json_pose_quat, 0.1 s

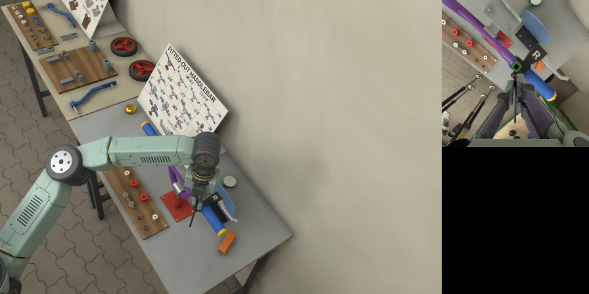R 797 -54 258, 0 0 -100, 68 -73 0, 4. Base. Camera 404 -501 1263, 44 45 -78, 82 -56 14
{"arm": {"position": [0.797, -0.054, 0.258], "rotation": [0.001, -0.931, -0.366, -0.003], "gripper": 0.004}, "base": [0.000, 0.000, 0.000]}

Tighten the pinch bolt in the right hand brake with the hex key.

{"arm": {"position": [0.795, -0.052, 0.257], "rotation": [0.001, -0.992, -0.126, 0.002], "gripper": 0.000}}
